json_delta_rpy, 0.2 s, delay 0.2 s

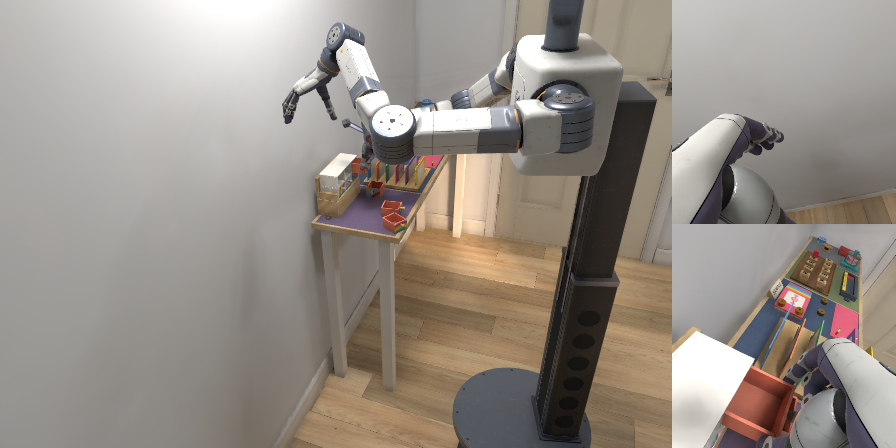R 557 -534 155, 28 -8 -96, -26 -97 0, 34, tips 15 12 125, 15 76 125, 6 44 63, -10 42 56, -22 41 51. L 642 -46 523, 0 0 -100, -100 0 0, 96, tips 15 12 123, 21 -106 124, 4 -106 125, -13 -107 122, -28 -104 102. Camera 353 1278 1020, 16 -84 -53, -99 -14 -7

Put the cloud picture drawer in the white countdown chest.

{"right": {"position": {"x": 9.2, "y": -3.2, "z": -0.9}, "grip": 0.19}}
